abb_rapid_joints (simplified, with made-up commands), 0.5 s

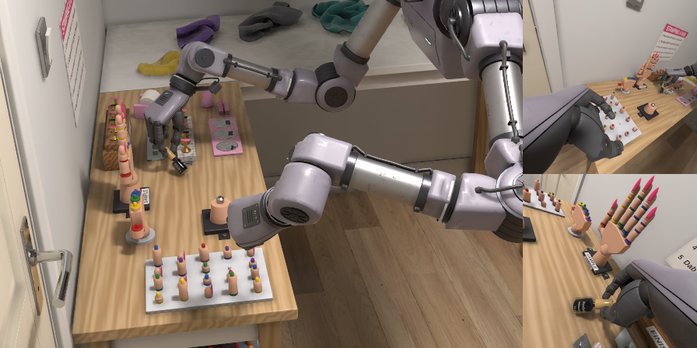R joints 23 8 91 29 -79 -30, 594 -252 58, 5 4 -100, 83 55 6, 3, tips 15 33 125, 21 58 126, 5 44 69, -11 41 62, -27 38 56. L joints 3 58 114 95 -68 23, 441 311 182, -29 -67 -69, -96 25 16, 23, tips 15 -20 125, 23 -73 125, 5 -43 74, -11 -40 66, -27 -38 59. Torso joints 489. Base. Camera 565 1565 949, -9 -88 -47, -99 13 -5
T_ROB_R: MoveAbsJ [23.1,7.6,90.8,29.2,-79.2,-30.4], v10, fine, tool0;
T_ROB_R: g_MoveTo 2.9;
T_ROB_R: Set_thumb [14.8,33.1,124.5];
T_ROB_R: Set_index [21.4,58.5,126.3];
T_ROB_R: Set_middle [5.0,43.5,69.4];
T_ROB_R: Set_ring [-11.5,41.0,61.9];
T_ROB_R: Set_little [-27.3,38.5,55.8];
T_ROB_L: MoveAbsJ [2.8,57.9,113.8,95.0,-67.7,23.1], v10, fine, tool0;
T_ROB_L: g_MoveTo 23.4;
T_ROB_L: Set_thumb [15.0,-19.8,124.6];
T_ROB_L: Set_index [22.8,-73.1,125.3];
T_ROB_L: Set_middle [5.0,-43.2,74.3];
T_ROB_L: Set_ring [-11.3,-39.8,65.9];
T_ROB_L: Set_little [-27.1,-37.7,59.4];
Set_torso [488.5];
Set_base [0.0,0.0,0.0];

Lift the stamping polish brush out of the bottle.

T_ROB_R: MoveAbsJ [21.1,6.2,95.2,27.7,-81.3,-29.1], v40, fine, tool0;
T_ROB_R: g_MoveTo 0.2;
T_ROB_R: Set_thumb [15.9,38.1,123.3];
T_ROB_R: Set_index [21.4,53.5,124.9];
T_ROB_R: Set_middle [5.0,43.5,69.0];
T_ROB_R: Set_ring [-11.5,41.0,62.0];
T_ROB_R: Set_little [-27.3,38.5,55.9];
T_ROB_L: g_MoveTo 23.8;
T_ROB_L: Set_thumb [14.3,-19.6,123.8];
T_ROB_L: Set_index [22.8,-73.5,125.3];
T_ROB_L: Set_middle [5.0,-43.2,74.4];
T_ROB_L: Set_ring [-11.3,-39.8,66.0];
T_ROB_L: Set_little [-27.4,-37.6,59.1];
Set_base [0.0,-0.1,0.0];
